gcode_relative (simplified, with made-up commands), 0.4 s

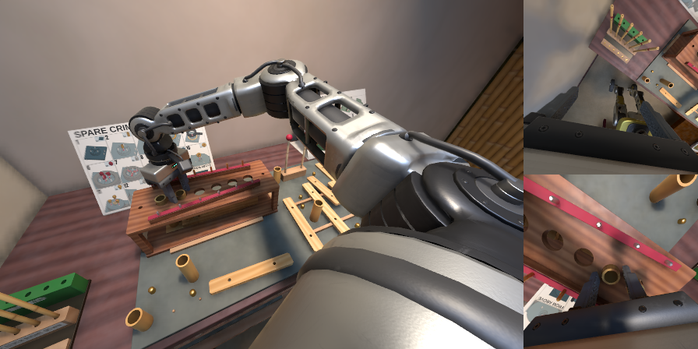R 516 -148 154, 0 0 -100, -38 92 0, 42. L 371 291 454, 0 0 -100, 0 -100 0, 110. Base. Head -46 40. Camera 99 -61 521, 53 -55 -64, -72 -70 0

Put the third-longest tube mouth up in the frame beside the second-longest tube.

T1 G91 G1 X-0.7 Y0.8 Z18.1
